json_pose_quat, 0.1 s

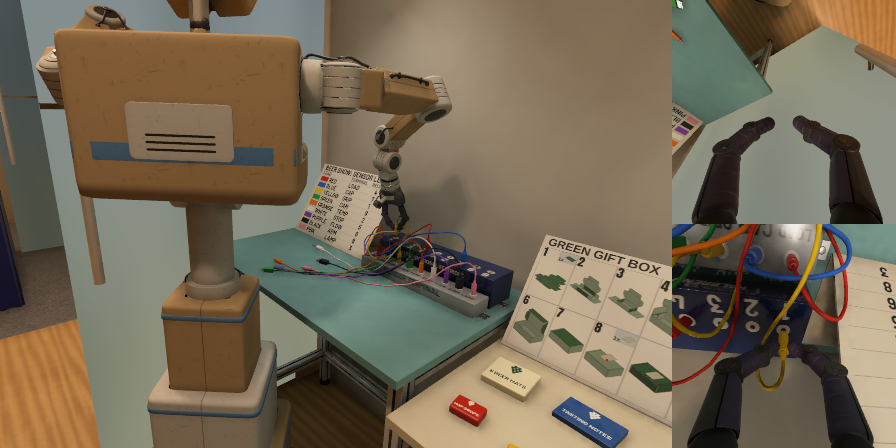R 422 -475 965, 23 -22 -95, 69 72 0, 7, tips 0 -12 146, 0 11 146. L 342 199 1130, 33 10 -94, -27 96 1, 20, tips 0 18 146, 0 -18 147. Base. Camera -833 -297 1352, 96 2 -29, 3 -100 3
{"right": {"position": [0.422, -0.475, 0.965], "rotation": [0.149, 0.366, 0.917, -0.058], "gripper": 0.007, "thumb": [0.000, -0.012, 0.146], "index": [0.000, 0.011, 0.146]}, "left": {"position": [0.342, 0.199, 1.130], "rotation": [0.171, -0.134, 0.976, 0.027], "gripper": 0.020, "thumb": [0.000, 0.018, 0.146], "index": [0.000, -0.018, 0.147]}, "base": [0.000, 0.000, 0.000]}

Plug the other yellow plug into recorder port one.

{"right": {"position": [0.421, -0.475, 0.962], "gripper": 0.000, "thumb": [0.000, 0.002, 0.139], "index": [0.000, -0.011, 0.136]}, "left": {"gripper": 0.021, "thumb": [0.000, 0.019, 0.146], "index": [0.000, -0.019, 0.146]}}
